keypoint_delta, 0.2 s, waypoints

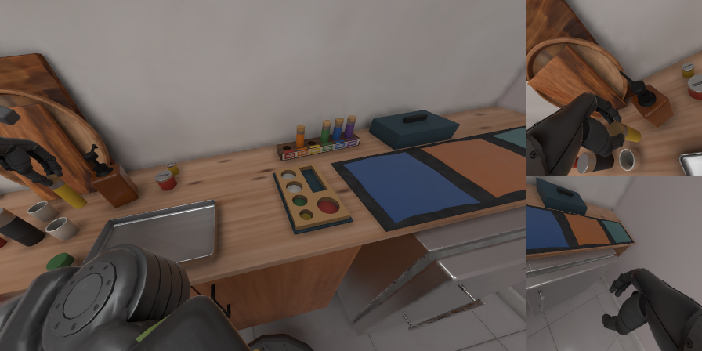R 522 194 -10, 0 100 0, 74 0 67, 42, tips 15 18 124, 23 75 126, 7 75 125, -10 40 66, -22 39 60. L -566 246 334, 0 100 0, 43 0 -90, 21, tips 15 -27 124, 24 -62 125, 6 -65 125, -10 -43 56, -22 -42 51. Base. Head 43 36. Camera 416, -6 65 75, 100 9 0

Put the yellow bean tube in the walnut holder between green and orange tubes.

R500500500t500500500i500500500m500500500r500500500l500500500 L533493476492500513508500488t501485496i499507498m500508497r500500500l500500500 B500500500 E499500
